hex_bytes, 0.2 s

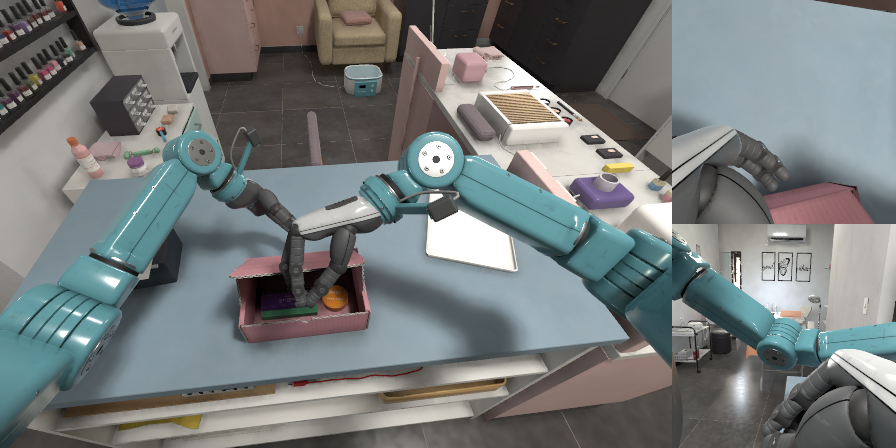R -37 338 185, -26 71 -65, -96 -22 15, 0, tips 15 41 124, 21 51 125, 4 49 124. L -73 444 384, 77 45 -45, 8 -77 -63, 72, tips 15 -3 125, 21 -90 126, 4 -90 125. Base. Camera 1440, 0 74 67, 100 0 0

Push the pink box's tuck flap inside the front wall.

79282A7F7800800800FFF8008008008008008008008008007BD7F2865800800800407800800800800800800800800800800800800
